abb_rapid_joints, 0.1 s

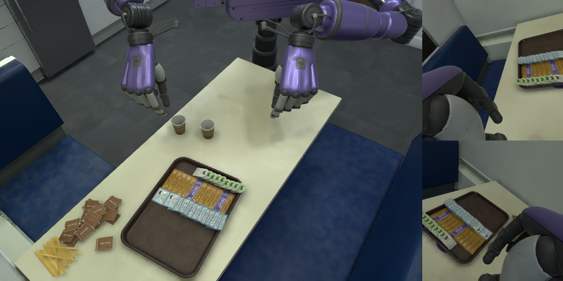R joints 3 120 2 117 91 -43 64, 711 -585 225, 4 24 -97, 93 -35 -5, 4, tips 26 58 218, 37 106 220, 10 71 112, -17 66 103, -38 66 96. L joints 96 7 -74 93 56 -87 77, 776 -158 207, -6 -19 -98, -99 13 3, 4, tips 26 -58 218, 37 -106 220, 10 -71 112, -17 -65 104, -37 -66 95. Torso joints 305. Camera 1614 -473 1078, -64 4 -77, 12 99 -5
T_ROB_R: MoveAbsJ [2.6,120.0,2.1,117.0,91.4,-42.5,64.2], vmax, fine, tool0;
T_ROB_R: g_MoveTo 4.1;
T_ROB_R: Set_thumb [26.1,58.0,217.8];
T_ROB_R: Set_index [36.7,106.0,219.6];
T_ROB_R: Set_middle [9.6,70.6,111.8];
T_ROB_R: Set_ring [-17.3,66.0,102.8];
T_ROB_R: Set_little [-37.7,66.1,95.8];
T_ROB_L: MoveAbsJ [95.8,7.3,-74.0,92.6,56.1,-87.0,77.4], vmax, fine, tool0;
T_ROB_L: g_MoveTo 4.3;
T_ROB_L: Set_thumb [26.3,-58.0,217.9];
T_ROB_L: Set_index [37.0,-106.3,219.7];
T_ROB_L: Set_middle [9.7,-70.7,111.7];
T_ROB_L: Set_ring [-17.2,-65.3,103.7];
T_ROB_L: Set_little [-37.2,-65.9,94.8];
Set_torso [305.4];

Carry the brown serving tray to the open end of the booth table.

T_ROB_R: MoveAbsJ [-4.5,121.0,6.8,112.9,89.8,-39.6,70.1], vmax, fine, tool0;
T_ROB_R: g_MoveTo 4.2;
T_ROB_R: Set_thumb [26.1,57.3,217.6];
T_ROB_R: Set_middle [9.6,70.8,111.4];
T_ROB_R: Set_ring [-17.6,66.1,102.9];
T_ROB_R: Set_little [-36.6,66.1,95.5];
T_ROB_L: MoveAbsJ [94.8,5.1,-73.3,90.2,55.0,-84.3,77.3], vmax, fine, tool0;
T_ROB_L: g_MoveTo 4.9;
T_ROB_L: Set_thumb [26.1,-58.2,217.4];
T_ROB_L: Set_index [37.0,-106.4,219.7];
T_ROB_L: Set_middle [9.6,-70.7,111.6];
T_ROB_L: Set_ring [-16.9,-65.6,103.2];
T_ROB_L: Set_little [-36.7,-65.6,96.2];
